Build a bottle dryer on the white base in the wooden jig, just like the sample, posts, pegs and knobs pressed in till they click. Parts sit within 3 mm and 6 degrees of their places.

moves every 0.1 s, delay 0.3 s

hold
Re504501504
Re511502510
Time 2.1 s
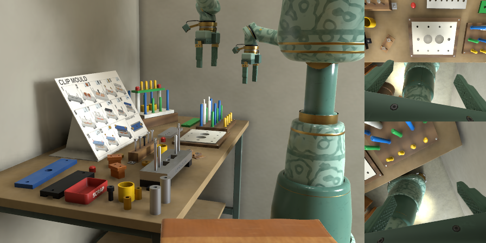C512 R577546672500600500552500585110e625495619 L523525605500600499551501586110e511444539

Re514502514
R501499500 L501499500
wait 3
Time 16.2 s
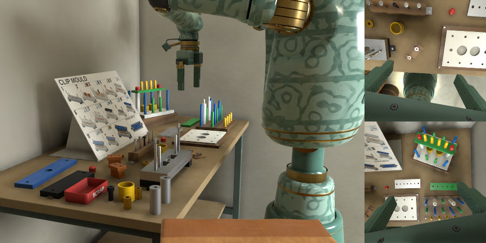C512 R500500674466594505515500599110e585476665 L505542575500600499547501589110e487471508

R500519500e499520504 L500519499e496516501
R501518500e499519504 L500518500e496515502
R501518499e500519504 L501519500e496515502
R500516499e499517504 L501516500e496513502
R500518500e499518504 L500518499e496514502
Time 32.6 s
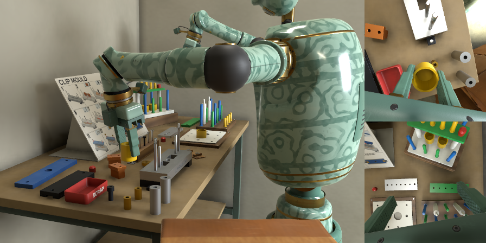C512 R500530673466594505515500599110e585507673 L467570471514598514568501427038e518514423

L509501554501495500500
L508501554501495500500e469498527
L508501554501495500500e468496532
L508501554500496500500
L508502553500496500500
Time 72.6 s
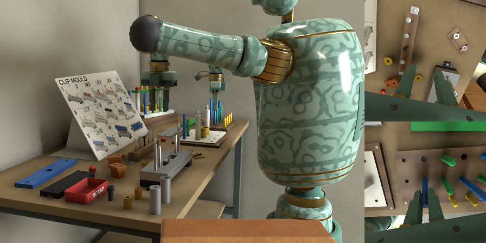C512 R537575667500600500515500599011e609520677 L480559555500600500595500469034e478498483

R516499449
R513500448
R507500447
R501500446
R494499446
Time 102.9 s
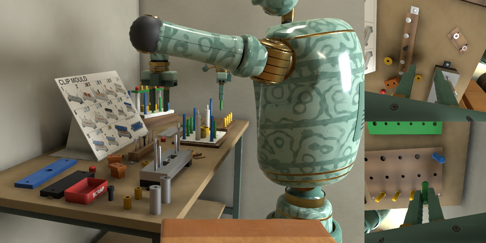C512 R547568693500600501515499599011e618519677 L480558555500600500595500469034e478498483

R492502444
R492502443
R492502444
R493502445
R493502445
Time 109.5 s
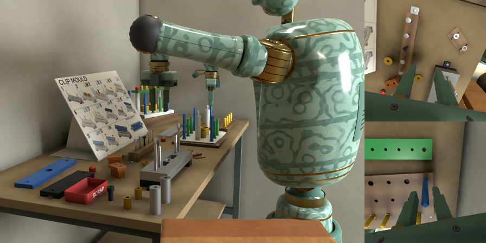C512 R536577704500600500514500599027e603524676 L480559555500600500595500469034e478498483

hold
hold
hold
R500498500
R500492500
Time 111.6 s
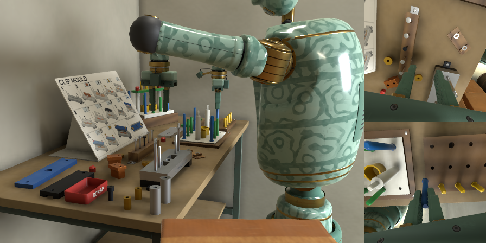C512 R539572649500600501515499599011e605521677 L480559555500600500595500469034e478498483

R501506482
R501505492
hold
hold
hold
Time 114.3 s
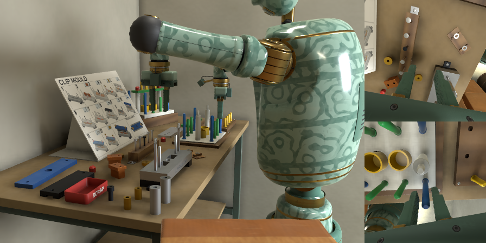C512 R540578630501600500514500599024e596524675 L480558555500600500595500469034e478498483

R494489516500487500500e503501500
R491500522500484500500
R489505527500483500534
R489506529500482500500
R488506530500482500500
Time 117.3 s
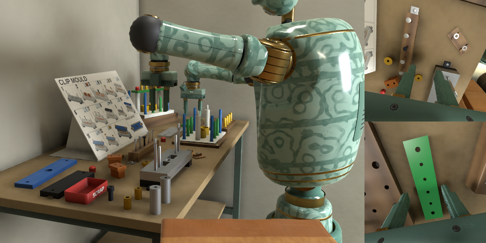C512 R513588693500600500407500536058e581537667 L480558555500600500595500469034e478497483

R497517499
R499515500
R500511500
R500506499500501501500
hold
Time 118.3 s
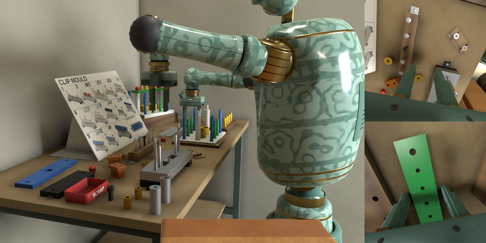C512 R512597693500600500407500537058e579541665 L480559555500600500595500469034e478497483

R500498500500500500490
R500492500500500500490
R500483499
R501470499
R502459498
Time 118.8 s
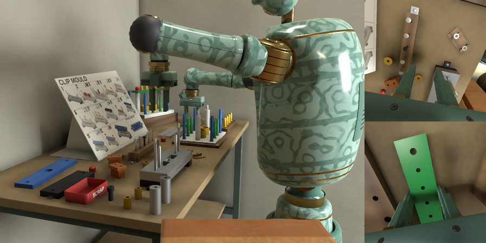C512 R512597693500600500407500537043e579541665 L480559555500600500595500469034e478497483

R502453492
R502453483
R504460471500499500500
R505468461
R506479454499499499500
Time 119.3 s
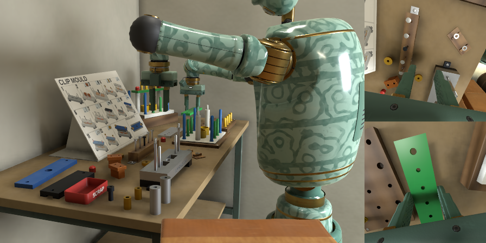C512 R512581692500600500407500537043e581534668 L480559555500600500595500469034e478497483

R506486450499499499500
R506491448499498499500
R507491448
R507491448
R506491448499499499500
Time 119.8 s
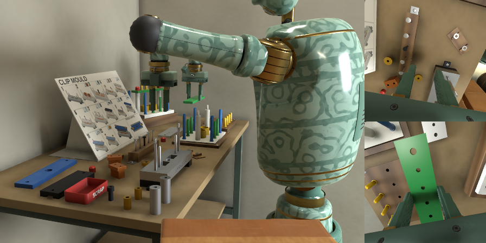C512 R514566674499600501407499536043e585528672 L480559555500600500595500469034e478497483

R506492448e487494496
R506492448499499500500
R506491447499498500500
R507492448
R506495451
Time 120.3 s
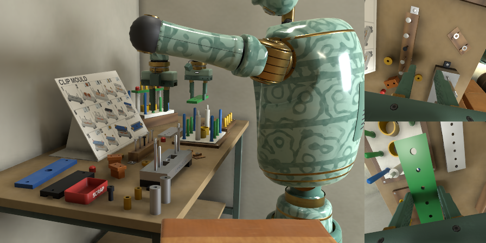C512 R517562645500600501406500534043e583524671 L480559555500600500595500469034e478497483

R505499457499499500500
R504507472
R502513488
R501510497
hold
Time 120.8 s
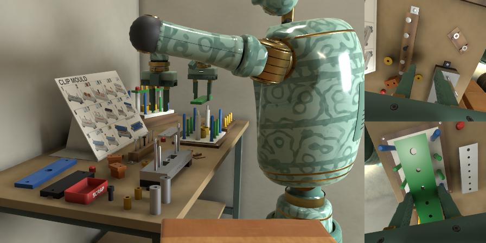C512 R520559621500600501405500532043e572519667 L480559555500600500595500469034e478497483

hold
hold
R501502501
R501505501
R501507500e500509499
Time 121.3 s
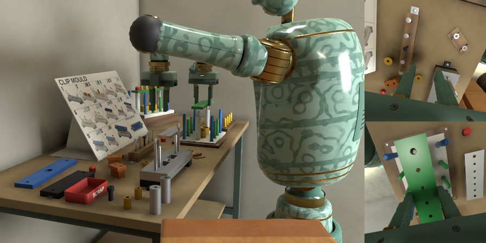C512 R521563616500600500405500532043e571522666 L480559555500600500595500469034e478497483

R500507500
R500508500
R501509500
R501510500
R500509500
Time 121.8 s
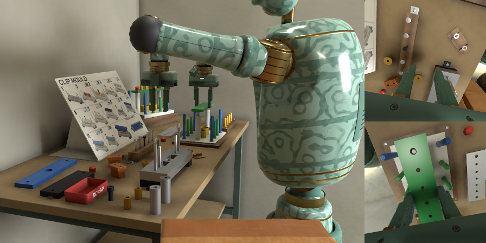C512 R521565616500600500405500532043e572525666 L480559555500600500595500469034e478498483

hold
R501501499
hold
hold
R500499500
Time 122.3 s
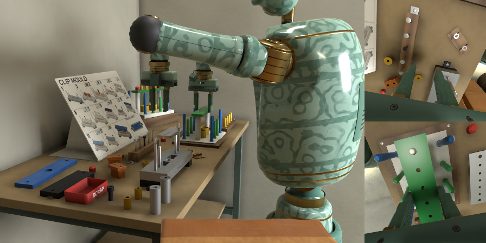C512 R521570616500600500405500532043e572528666 L480558555500600500595500469034e478498483

hold
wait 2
R501500500500500500513
hold
hold
R500499499
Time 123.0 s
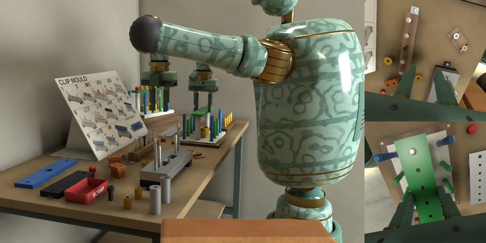C512 R521570616500600500405500532043e572528666 L480559555500600500595500469034e478498483

R500497499
R501491500
R503484503
R507475510
R513475520
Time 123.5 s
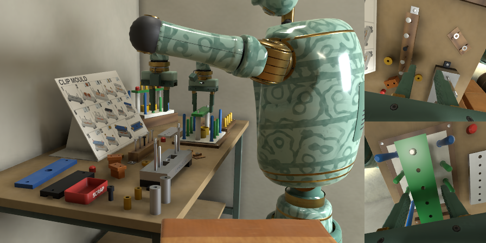C512 R521569616500600500405500532056e572527666 L480559555500600500595500469034e478498483

R520487530
R526500538
R527507540e544509514
R527510541501500499470e544510511
R527510541
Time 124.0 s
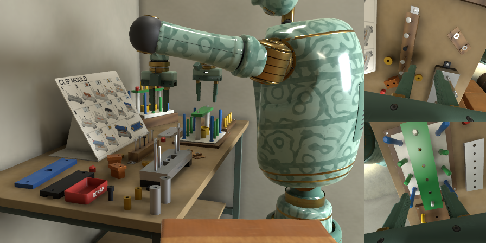C512 R525560622499600500405499532056e580520671 L480559555500600500595500469034e478498483

R526511539
R525515538
R523521534
R516528525
R509531515
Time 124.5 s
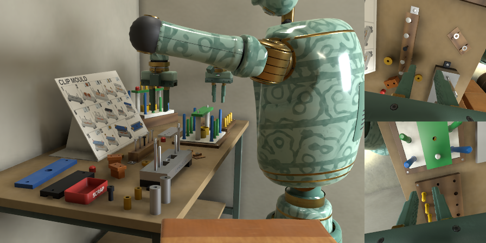C512 R540565646500600500405500532026e604524677 L480559555500600500595500469034e478498483

R504526507
R502516502
R501507500
hold
hold
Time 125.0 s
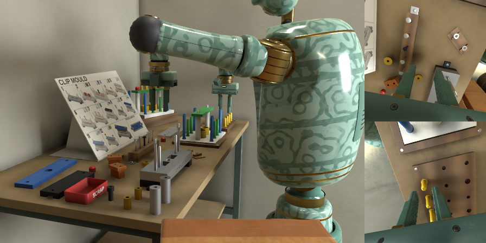C512 R547579658501600500405500532026e617528676 L480559555500600500595500469034e478498483

R501508499
R501516500
R501520500
R501518500
R501511499
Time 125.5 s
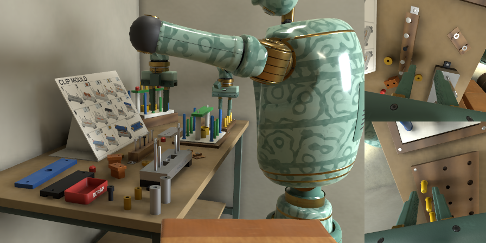C512 R548582658500600500405500532026e618529676 L480558555500600500595500469034e478498483

hold
hold
R500499500500499500474
hold
hold
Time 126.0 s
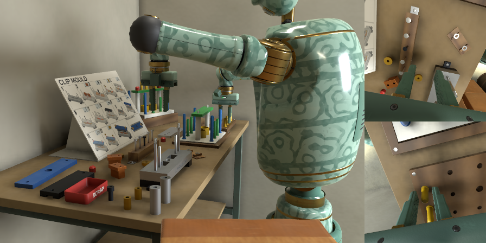C512 R548589658500600500405500532026e618532675 L480559555500600500595500469034e478498483

hold
R501498500
R501491500
R500482500
R500469499
R500457498
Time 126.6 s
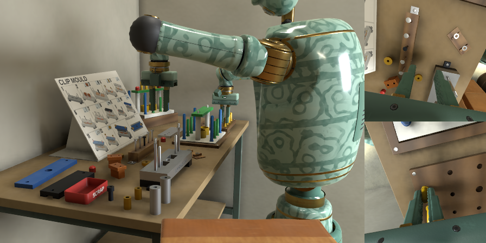C512 R548589658501600500405500531011e618532675 L480559555500600500595500469034e478498483

R498452494
R493451487
R486459475
R480471465
R475484457
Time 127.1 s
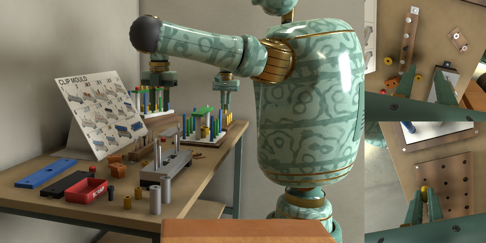C512 R548571657500600501405500531011e617525676 L480558555500600500595500469034e478498483

R473493454
R473497453
R474498453e451500486
R473499453
R473499454
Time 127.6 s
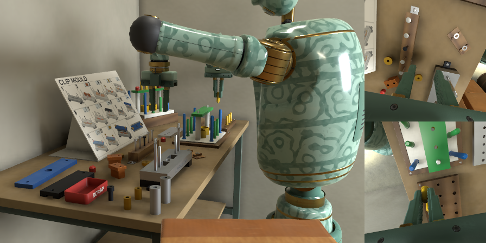C512 R537558638501600501405501531011e596520676 L480559555500600500595500469034e478498483

R474499454
R477500459
R484503471
R491505483e487508490
R497504494
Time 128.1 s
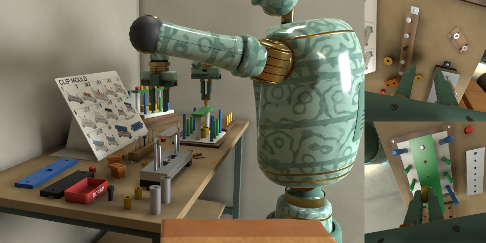C512 R522558614501600501405501531011e569517666 L480559555500600500595500469034e478498483

hold
hold
hold
R500503500
R500506501
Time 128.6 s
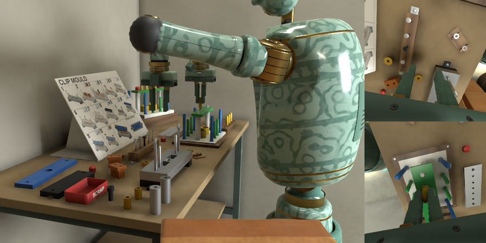C512 R517559605501600500405500531011e562519660 L480559555500600500595500469034e478498483

R500507501
R500507500
R500506500
R500505500
R500506500
R500507500
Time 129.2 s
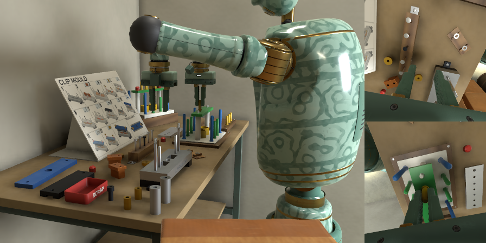C512 R517562606501600500405501531011e562521660 L480558555500600500595500469034e478498483

R500507500
R500508500
R500506500
hold
hold
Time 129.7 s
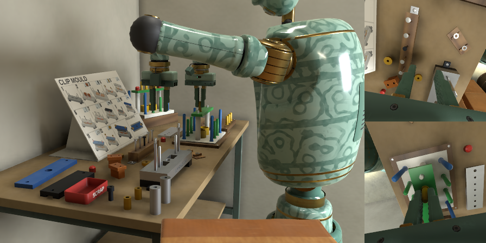C512 R517563606501600500405500531011e562522660 L480559555500600500595500469034e478498483

R500504500
R500502500500500500513
hold
hold
hold
R501498500
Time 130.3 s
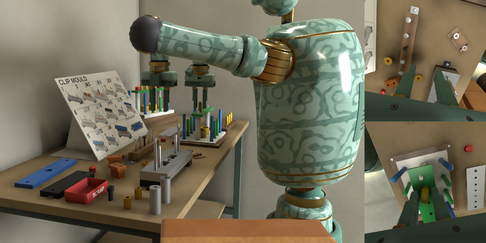C512 R517564606501600501405501531024e562523660 L480559555500600500595500469034e478498483

R501491500
R502483502
R507479511
R513481523
R520493536e533501522
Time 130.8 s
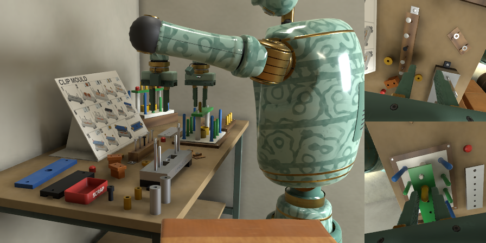C512 R517562606500600500405500531024e562522660 L480559555500600500595500469034e478498483

R524506543500501500503
R526513547
R526513546500500500500
R527513547
R527513547
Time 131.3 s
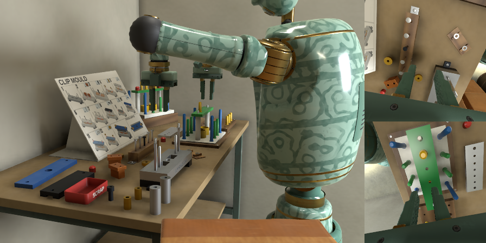C512 R526558622500600500405500532027e576519669 L480559555500600500595500469034e478498483

R526514547e548511507
R526513546
R526513546
R525514545
R522520540
